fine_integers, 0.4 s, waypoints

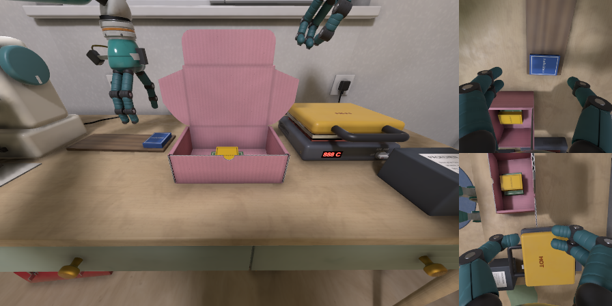R 591 -169 1014, 1 30 -95, 100 -2 0, 46, tips 0 -32 129, 12 31 130, -12 31 131. L 595 228 878, 0 -1 -100, 100 -5 0, 106, tips 0 62 146, 12 -61 147, -12 -61 146. Base. Head 0 31. Camera 193 0 989, 85 0 -52, 0 -100 0
59058,-16910,101351,-20754,-20369,-3249,4557,0,-3196,12942,1151,3086,13038,-1152,3057,13050,59540,22776,87776,22661,21609,-120,10624,0,6218,14576,1152,-6102,14702,-1151,-6131,14646,0,0,0,15,5482

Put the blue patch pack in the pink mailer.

59067,-16908,101323,-20751,-20366,-3245,4543,0,-3224,12960,1151,3061,13036,-1152,3038,13049,60891,22485,78632,22684,21599,-118,10683,0,6208,14580,1152,-6091,14684,-1151,-6187,14647,9,-7,0,22,5480
